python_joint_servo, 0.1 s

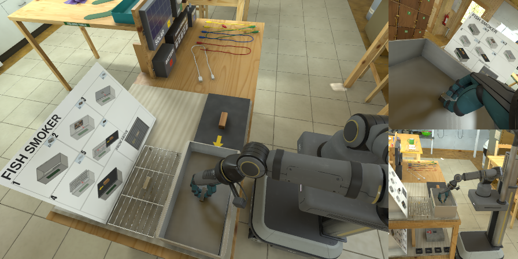R joints -96 56 -85 110 79 40 -14, 488 254 71, 2 20 -98, 100 -3 2, 7, tips 13 29 104, 20 49 105, 5 49 105. Torso joints 446. Base. Camera 428 431 655, 20 -55 -81, -96 -26 -6
arm.servo_j([-1.676, 0.972, -1.487, 1.913, 1.379, 0.690, -0.248])
arm.gripper.move(0.007)
arm.move_thumb(0.013, 0.029, 0.104)
arm.move_index(0.020, 0.049, 0.105)
arm.move_middle(0.005, 0.049, 0.105)
torso.move(0.446)
base.move(0.000, 0.000, 0.000)

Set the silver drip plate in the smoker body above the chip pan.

arm.servo_j([-1.672, 0.969, -1.484, 1.911, 1.381, 0.691, -0.249])
arm.gripper.move(0.000)
arm.move_thumb(0.014, 0.030, 0.103)
arm.move_index(0.020, 0.048, 0.104)
arm.move_middle(0.005, 0.048, 0.105)
